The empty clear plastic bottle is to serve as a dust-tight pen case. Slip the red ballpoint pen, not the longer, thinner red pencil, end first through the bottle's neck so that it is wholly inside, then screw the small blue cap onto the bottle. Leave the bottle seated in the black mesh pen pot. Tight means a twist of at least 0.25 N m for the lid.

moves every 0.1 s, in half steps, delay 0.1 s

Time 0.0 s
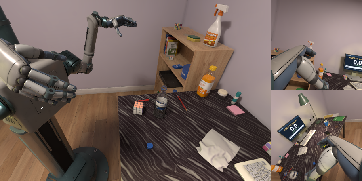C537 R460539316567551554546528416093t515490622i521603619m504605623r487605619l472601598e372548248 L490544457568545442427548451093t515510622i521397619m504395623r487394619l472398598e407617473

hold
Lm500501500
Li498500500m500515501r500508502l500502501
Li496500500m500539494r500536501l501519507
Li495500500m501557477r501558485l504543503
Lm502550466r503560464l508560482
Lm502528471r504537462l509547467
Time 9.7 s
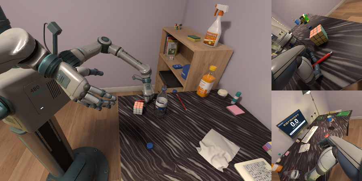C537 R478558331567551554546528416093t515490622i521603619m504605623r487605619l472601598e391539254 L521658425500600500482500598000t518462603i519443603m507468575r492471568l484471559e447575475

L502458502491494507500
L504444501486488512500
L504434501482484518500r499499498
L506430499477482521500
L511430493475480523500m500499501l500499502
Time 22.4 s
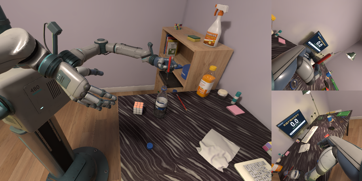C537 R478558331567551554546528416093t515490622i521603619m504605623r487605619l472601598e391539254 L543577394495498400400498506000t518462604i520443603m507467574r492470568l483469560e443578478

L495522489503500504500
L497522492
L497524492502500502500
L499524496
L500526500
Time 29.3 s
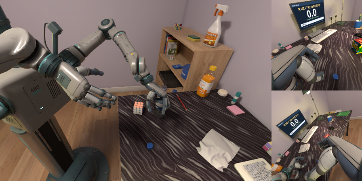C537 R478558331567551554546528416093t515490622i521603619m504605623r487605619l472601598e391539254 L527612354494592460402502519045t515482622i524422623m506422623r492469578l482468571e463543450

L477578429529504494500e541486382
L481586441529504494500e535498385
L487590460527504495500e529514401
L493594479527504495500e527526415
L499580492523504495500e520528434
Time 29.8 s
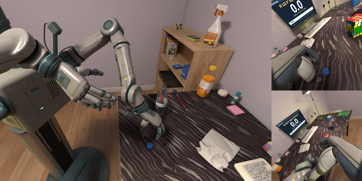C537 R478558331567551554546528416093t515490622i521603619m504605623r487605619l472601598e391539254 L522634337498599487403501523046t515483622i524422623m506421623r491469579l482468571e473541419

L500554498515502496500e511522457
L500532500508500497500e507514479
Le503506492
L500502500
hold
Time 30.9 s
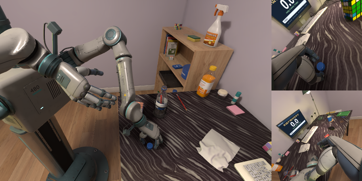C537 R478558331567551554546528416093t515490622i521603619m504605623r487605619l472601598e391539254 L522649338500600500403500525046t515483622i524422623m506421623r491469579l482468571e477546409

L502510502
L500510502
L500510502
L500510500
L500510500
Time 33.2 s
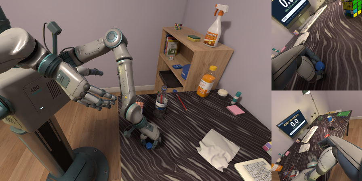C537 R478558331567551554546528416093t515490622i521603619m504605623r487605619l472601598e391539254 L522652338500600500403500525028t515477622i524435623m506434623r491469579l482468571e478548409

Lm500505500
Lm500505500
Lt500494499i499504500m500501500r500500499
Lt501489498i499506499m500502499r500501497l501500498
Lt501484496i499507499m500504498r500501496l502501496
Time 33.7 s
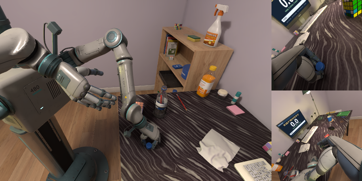C537 R478558331567551554546528416093t515490622i521603619m504605623r487605619l472601598e391539254 L522652338500600500403500525026t515477622i524436623m506437623r491469578l482468570e478548409

Lr500501496
Lt501484496i499508498m500506497r500501496l502501496
Lr500501496l501501496
Lr500501496l501501496
Lm500505498r500501496l501500496
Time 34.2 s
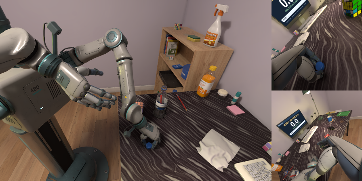C537 R478558331567551554546528416093t515490622i521603619m504605623r487605619l472601598e391539254 L522652338500600500403500525024t515476622i524436623m506438622r492471572l483470563e478548409

Lr500501496l501500497
L502496500r500501496l501500497
L502488500r500501496
L502470502500494500500t502487497i499507499m500504499r500500496l500499498
L501452506500486500500t502489498i499506499r500500496
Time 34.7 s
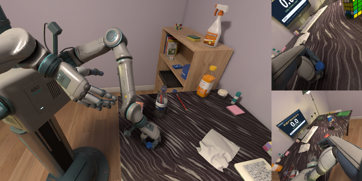C537 R478558331567551554546528416093t515490622i521603619m504605623r487605619l472601598e391539254 L523651338500600500403500524024t514476622i524436623m506438622r492472568l484470559e477547409

L508432519502478500500l500499499
L514422534502470500500e473454521
L520420551500464500500t502488497r500499498e472458533
L524420562500462500500t502486496i499507498m500505498r500499498e471460537
L526420566502462500500t502485496r500499498e470462532
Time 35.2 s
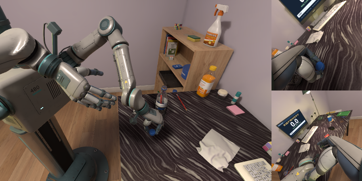C537 R478558331567551554546528416093t515490622i521603619m504605623r487605619l472601598e391539254 L526629349501600499400501495024t515476622i524436623m506438623r492471565l483469557e470535416

R502502500t500502500r500497500l500498501 L526422566502462502500t502485496i499509498m500506498r500500498e470466530
R507510505500498500500t500507501i500497501m500498500 L526422566502462500500e468468526
R518518514498494498500t500502500i500498501m500497500 L528420568502462500500e469472522
R535534529497490496500t500508501i500496501 L528420568502462500500e471474519
R547548540497488496500t500499500i500501500m500499500 L526424566502462500500e474478515
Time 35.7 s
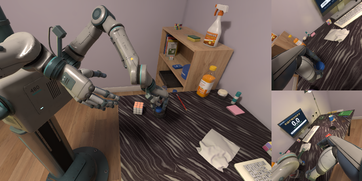C537 R482562334566550556550526418091t515495623i521601620m504603623r488602620l472599599e395539255 L533608367500600500408500461024t515476622i525436623m507438623r492471564l483469557e461526423

R556560547495484493500i500501500 L528422566502462500500e477480509
R560564550495482493500t500496499i500501500 L528422566502462500500e479482505
R562564550495482493500 L526422566502462500500e482484500
R564566550495484491500 L526422566502462500500
R564566552495482491500 L524434562500462500500
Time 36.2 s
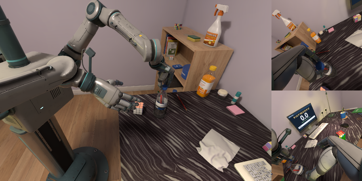C537 R499579348560550563564518425093t515493622i521601620m504602623r487602619l472599599e413542262 L539587385500600500427500432024t515476622i525436623m507438623r492471564l483469557e456522424

R562564552495482491500 L521454555502464500500
R562564550495482491500 L515492538502466500500
R564564550495482493500 L509526521502468500500t502489498i498507499m499505498e517510476
R566566551495484493500 L505540511502476500500
R566564551495484491500 L503536504500486500500t502489497
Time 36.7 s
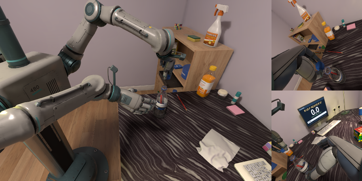C537 R516596362552549570577510436093t515493622i521601620m504602623r487602619l472599599e431551272 L543586394500600501450501413024t515476623i524436623m506438623r492471564l483469557e458522419

R562564552495482491500 L500520500500492500500m500504498
R562562552495482491500e549562544
R560560548495484493500
R555554541497486494500
R540540531497490494500
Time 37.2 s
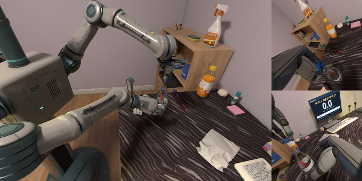C537 R532613376543550575586502449093t515493622i521601620m504602623r487602619l472599599e443566284 L543589394500600501453501412024t515476622i524436623m506438622r492471564l483469557e458523417

R524526519499494496500
R511510507
R504502501500500500500
R502500500
hold
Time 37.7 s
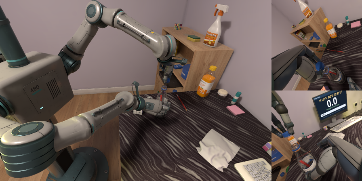C537 R535616379542550576588500452093t515493622i521601620m504602623r487602619l472599599e445569287 L543588394500600501453501412024t515476622i524436623m506438622r492471564l483469557e458523417

hold
hold
R505504509
R509508521 L500502502
R518512535 L500506502
R525514543 L500506502
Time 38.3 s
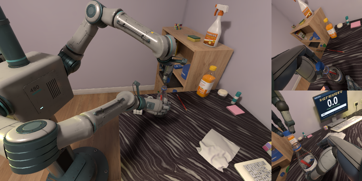C537 R536617381542550576588500452093t515493622i521601620m504602623r487602619l472599599e446570290 L543589394500600501453501412024t515476622i524436623m506438622r492471564l483469557e458523418

R524512545 L500506502
R521508541 L500508502
R516504530 L498508502
R512502520t500506500i500495501m500494500r500494500l500498501 L498506502
R505500509t500512500i500489503m500488500r500488500l500494503 L498506502
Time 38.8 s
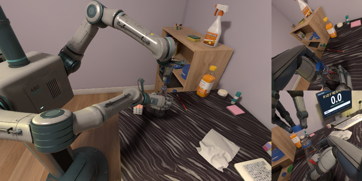C537 R542620392542550576588500452093t515493622i521601620m504602623r487602619l472599599e449573302 L543591394500600501453501412024t515476622i524436623m506438622r492471564l483469557e459523418

R502500502t500512500i500491502m500488500r500489500 L498506502
Rt500512500i500493502m500488500r500489500l500496502 L500506502
Rt500510500i500489501m500488500r500489500l501495502 L500506500
Rt500508500i500488501m500488500r500489500l501494502 L498508502
R500502500t500504500i500489500r500489500l500493502 L498508502
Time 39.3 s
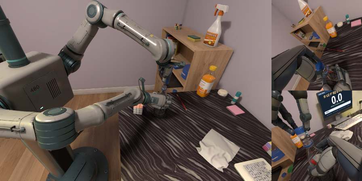C537 R543620393542550576588500452062t515509622i521588623m504585623r488585620l472593603e449574304 L542592395500600501453501412024t515476622i524436623m506438622r492471564l483469557e459523418

Rt500494500i500491500m500501500r500489500l500494502 L500506502t500488497i499506499m500503499l501500501
Ri500493500r500501500 L500506502
Rt500504500i500498500m500497500r500498499l500492502 L500508502
Rt500516499i500496499m500493499r500497499l500490502 L500508502
R500502502t500524497i499491498m500491498r500497499 L498506502
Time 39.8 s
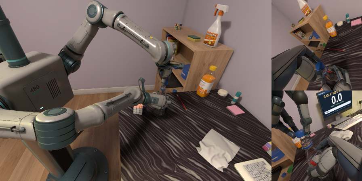C537 R543620393542550576588500452057t516507623i521576623m504581623r487577620l472581606e449574304 L542594395500600501453501412024t514476622i524436623m506438623r492471564l483469557e459523418

R500504500t500524496i499486498m500492498r500496500 L498506502
R500508500t499524495i499483497m500489498l500497500 L500504500
R500510500l500497500 L500504500
Rr501494499 Lt503488497
Rt497523495
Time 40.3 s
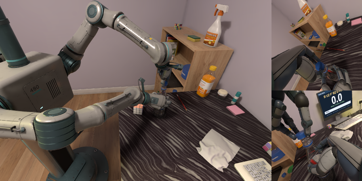C537 R542620393542550576588500452052t518511623i521576623m504580623r487577620l472573607e449574304 L541595395500600501453501412024t514476622i524436623m506438623r492471564l483469557e459523418

hold
hold
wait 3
Rt496523495 L504502501
hold
R502510500
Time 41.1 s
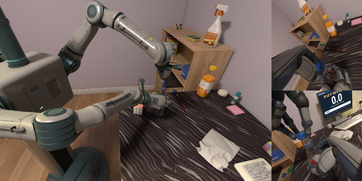C537 R542620393542550576588500452051t518511623i521575623m504579623r488577619l472572607e449574304 L542595395500600501453501412024t515476622i524436623m506438623r492471564l483469557e459523418

hold
Rt495523495
hold
L502508500e503506506
Rt494523494 L502512500
L502510500
hold
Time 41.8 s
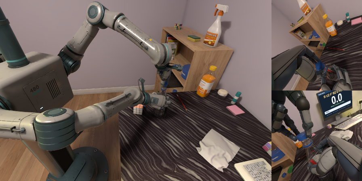C537 R542620393542550576588500452051t517511623i521575623m504579623r488577619l472572607e449574304 L542597395500600501453501412024t515476622i524436623m506438623r492471564l483469557e460524419

hold
L502502500
hold
Rt493523494m501490498
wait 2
L502504500
L502506498
L502508498
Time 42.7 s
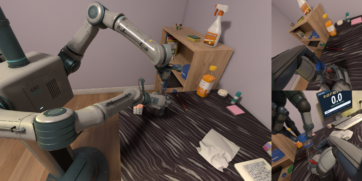C537 R542620393542550576587500452051t517511623i521575623m505579623r488577619l472572607e449574304 L541598395500600501453501412024t515476622i524436623m506438623r492471564l483469557e460524419

L502508500
Rt492523494r500496500 L502510500
L502510500
L502510500
L502510500
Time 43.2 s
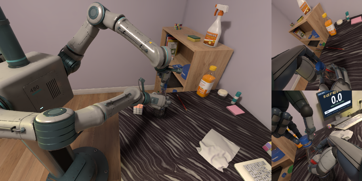C537 R542620393542550576587500452051t517511623i521575623m505579623r488577620l472572607e449574304 L541599395500600501453501412024t515476622i524436623m506438623r492471564l483469557e460524419

hold
L502506500
Rt492523494i500484498r501494499 Lt502487497i499507499m500504499
Lt502485496i499508498m500505498
hold
L502506498500510502500
L504506499500526502500
R502510500498500500500 L504506501498546500500e490504559
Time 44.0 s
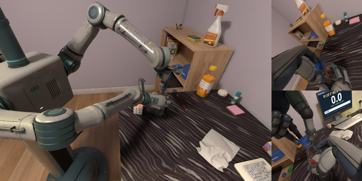C537 R542620393542549576587500451051t517511623i522575623m505580623r488577620l472572607e449574304 L542600395500600501446501416024t515475622i524435623m506438622r492471564l483469557e460524421

L504506501498566500500
L504504501498578500500e487524601
L504504499500582500500
L504504497498582500500e489554603
L504504497498582500500
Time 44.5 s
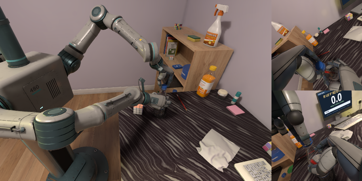C537 R542620393542550576587500451051t517511623i522575623m505580623r488577620l472572607e449574304 L542600395500600501407501462024t516475622i524435623m506438622r492471564l483469557e457529441

L504504497498582500500
R502510502 L504502497498582500500e495576572
L502502496498582500500
L504502499498580500500
L502502498500582500500
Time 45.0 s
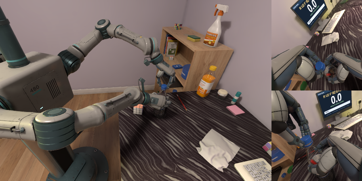C537 R542620393542550576587500451051t517511623i522575623m505580623r488577620l472572607e449574304 L543601394500600500410500544024t515476622i524435623m506438622r492471564l483469557e455550463

L502502498500580500500
L502502496498580500500
L502502496498580500500
L502502496498582500500
L501502496498582500500e546514457
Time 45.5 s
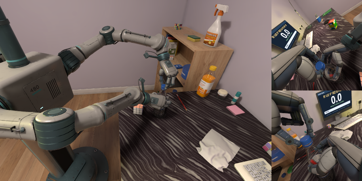C537 R542620393542550576587500451051t517511623i522575623m505580623r488577620l472572607e449574304 L543601394500600499464501593024t516476622i524435623m506438622r492471564l483469557e462556459

L501502496500572500500
L500502498500556500500
L500502498500536500500
hold
hold
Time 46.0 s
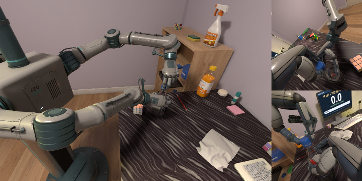C537 R542620393542550576587500451051t517511623i522575623m505580623r488577620l472572607e449574304 L542601393500600498507502600024t516476622i524435623m506438622r492471564l483469557e469558451

hold
Lt500493498i499504499m500502499r500500499l500500501
Lt501500500i500499500m500500501r500500499l499500500
L502500500t500502500i500498500m500498500r499500500l501500500
Lt500503500i500496500m500496500r499500500l501500500
Lt500508500i500489500m500486500r500500503l501500504
Lt499508499r500499507l500500504
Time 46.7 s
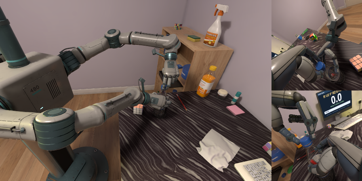C537 R542620393542550576587500451051t517511623i522575623m505580623r488577620l472572607e449574304 L542601393500600498507501600031t516479622i524432623m506434623r492471565l483469556e469557451

Lt499503500m500492500r500499505l500500509
Lt499498500i499498500l500500505
Lr500499503l500500504
Lr500499503
Lr499499503l500499502
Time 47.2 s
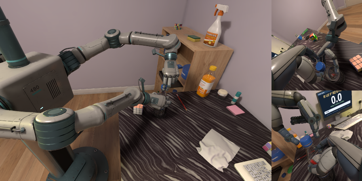C537 R542620393542550576587500451051t517511623i522575623m505580623r488577620l472572607e449574304 L542600393500600499507501600044t515482622i524423623m506424623r492470574l482469565e469557451

L502500500r499499503l500499502
L500502500502490500500r499499503l500499502
L496506501502472500500l500499502
L496506503502450500500t500499500r500500502l500499502
L500504502500428500500l500499504
L502502498500414500500e456496547
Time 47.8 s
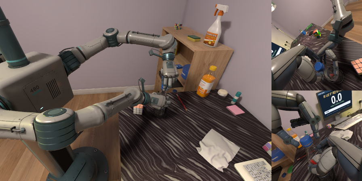C537 R542620393542550576587500451051t517511623i522575623m505580623r488577620l472572607e449574304 L541601394500600500486500599043t515482622i524423623m506424623r491468577l482468567e465557456

L502500498500410500500l500500502
L504500499500412500500
Rt493523494m500491499r500495499 L504500499500412500500e477468503
L504502499500410500500
L504502501500408498500
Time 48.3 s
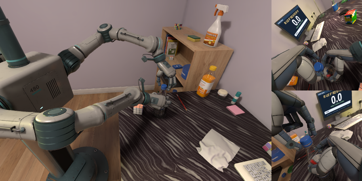C537 R542620393542550576587500451051t517511623i522575623m505580623r488577619l472572607e449574304 L542601393499600500413499550043t515481622i524423623m506424623r491469579l482468570e455549462

L504502502502408498500e499424445
L506502503502408500500
L506504503502410502500
L506502503502408500500e514432391
L503502504504408501500
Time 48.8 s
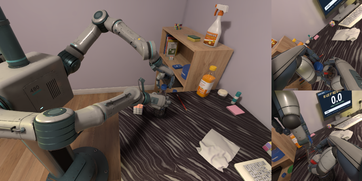C537 R542620393542550576587500451051t517511623i522575623m505580624r488577619l472572607e449574304 L542601394499600499403499476043t515481622i524423623m506424623r491469579l482468570e456532447

L503504504504408502500e521466382
L504502501502420502500
L502502500502438502500
L502500500502460500500t500495500i500506500m500505500
L502502498502482500500
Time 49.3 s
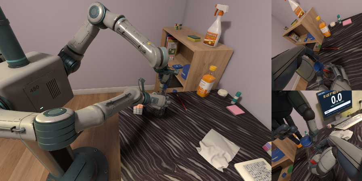C537 R542620393542550576587500451051t517511623i522575623m505580624r488577619l472572607e449574304 L542601394500600499449499414043t515481622i524424623m506424623r491469579l482468570e460524418

L502502500t500495500i500506500m500505500
Lt500495500i500506500m500505500
Lt500496500i500506500m500505500
Lt500500499i500506500m500505500
Lt500501499i500506499m500505500
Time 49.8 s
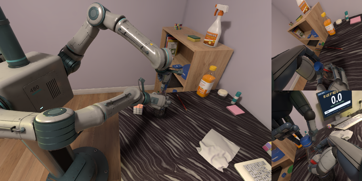C537 R542620393542550576587500451051t517511623i522575623m505580624r488577619l472572607e449574304 L542601394500600500453500412028t515476622i524433623m506432623r491469579l482468570e461525417

Lt500498500i500502500m500501500
Lt501487497i499505499m500504498r500501497l501500499
Lt502477493i499509498m500508496r500501496l501501496
Lt503472490i498513497m500513495
Lr500501496l502501496
Li498514497m499513495r500501496l502500496
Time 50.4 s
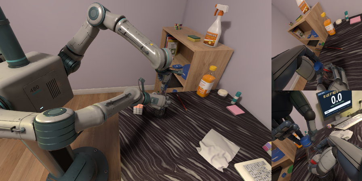C537 R542620393542550576587500451051t517511623i522575623m505580624r488577619l472572607e449574304 L542601394500600500453500412023t515474622i524436623m507434623r491470575l483469566e461525417

Lr500501496l501500496
Lr500501496l501501496
Li497512497r500501496l500501496
Lr500501496
L502502500500508502500r500501496l500500498e502504516
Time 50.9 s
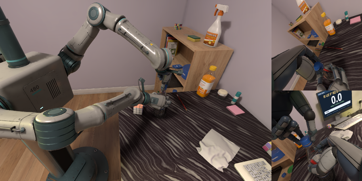C537 R542620393542550576587500451051t517511623i522575623m505580624r488577619l472572607e449574304 L542601394500600500453500412023t514474622i524437623m506435623r491471570l484470559e461525417

L502502500500524502500t504473490r500500496l500499498
L502502500500542500500
Rt494523494i498484497m500490498r501496500 L500502498500560500500r500500496e487504573
L501502496498570500500
L502502498498574500500
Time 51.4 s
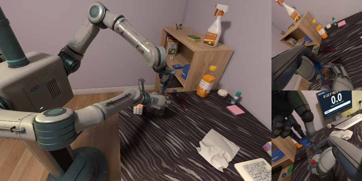C537 R542620393542550576587500451051t517511623i522575623m505580624r488578619l472572607e449574304 L542601394499600500429500429023t516474622i523437623m505435623r492471566l483469557e459525427

L500502498498576500500e488542597
L501502496498576500500
L501502496498576500500
L500502498498574500500t501473490r500499498e492566576
L500502498498564500500
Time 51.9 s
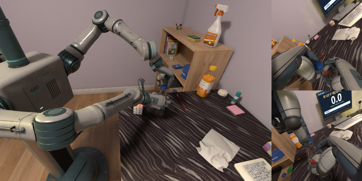C537 R542620393542550576587500451051t517511623i522576623m505580623r489578620l472572607e449574304 L542602394499600500400499498023t516474622i523437623m505435623r492472565l483469556e456540455

L500502500500548500500
L500500500500538500500
L500500498498532500500
L500500500498532500500
L502500500500532500500
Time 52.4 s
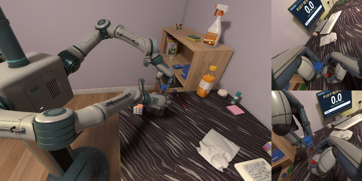C537 R542620393542550576587500451051t517511623i522576623m505580623r489578620l472572607e449574304 L542602393500600500408500538023t514474622i523437623m505435623r492471564l483469556e455549462

L502500498500532500500
L500500498500532500500
L500500500500532500500
L500500500500532500500
L500500500500534502500
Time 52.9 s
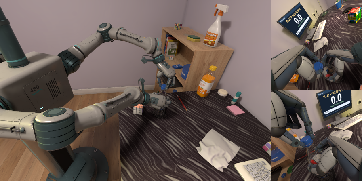C537 R542620393542550576587500451051t517511623i522576623m505580623r489578620l472572607e449574304 L542602393500600500423500564023t515474622i523437623m505435623r492471564l483469556e457553463

L500500498500534502500
L500500498500534500500
L500502500498532500500t499473490m501510496
L500502500498532500500
L500500500500534500500t496473490
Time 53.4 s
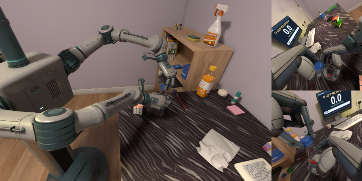C537 R542620392543550576587500451051t517511623i521575623m505580623r489578620l472572607e449574304 L541602393500600500446500584022t519474622i523437623m505436622r492471564l483469556e459556462

L500502500502534502500
L500502500500534502500t494474490i499512497
L500502500500534500500
L500502502500534500500t492474490
L500502502500534502500
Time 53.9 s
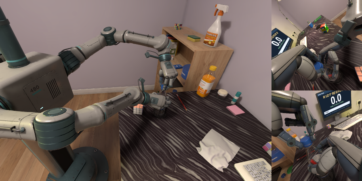C537 R542620393543550575587500451051t517511623i521576623m505580623r489577620l472572607e449574304 L541602393500600500474500597021t520473622i523438623m506436622r492471564l483469556e463556458

L502502500500534502500
L502502500500530500500t490475490i499510497e519506480
L500502500500520500500
L502502502500514500500
L504502502500512500500t490476490i499506498m500512495
